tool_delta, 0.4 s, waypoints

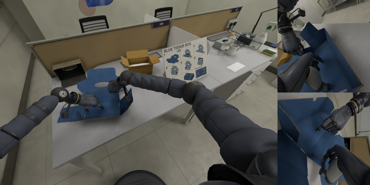R -143 550 510, 8 83 55, -98 16 -10, 0, tips 19 37 106, 20 50 108, 7 45 63, -10 42 57, -22 42 51. L -278 591 393, -4 98 18, -97 1 -25, 51, tips 13 -3 124, 15 -93 126, 6 -44 73, -9 -41 65, -21 -39 58. Base. Head -12 48. Camera 607, 0 74 67, 100 0 0

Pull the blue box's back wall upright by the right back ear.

R540498481500486503500t500508495i501491493m500500500r500501499l501500500 L502504512499501500501t502501500i500500500m500500499r500500500l500500499 B500500500 E499500
